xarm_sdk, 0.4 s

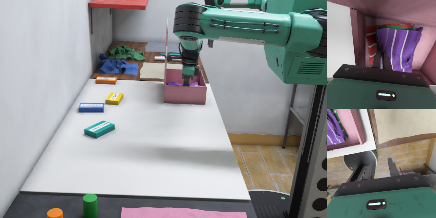R 324 -433 192, 0 0 -100, -1 -100 0, 36. L 450 -159 45, 7 -11 -99, -5 -99 10, 7. Base. Camera 551 1363 570, -1 -93 -38, -100 -1 4
right.set_servo_cartesian([323.9, -432.9, 191.8, -180.0, -0.2, -0.4])
right.set_gripper_position(281)
left.set_servo_cartesian([450.1, -158.5, 44.8, 174.1, -4.2, -2.3])
left.set_gripper_position(51)
base.move(0.0, 0.0, 0.0)

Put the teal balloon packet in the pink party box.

right.set_servo_cartesian([323.9, -432.9, 191.7, -180.0, -0.1, -0.4])
left.set_servo_cartesian([449.9, -158.3, 48.2, 174.1, -4.2, -2.3])
left.set_gripper_position(216)
base.move(0.0, -0.1, 0.0)
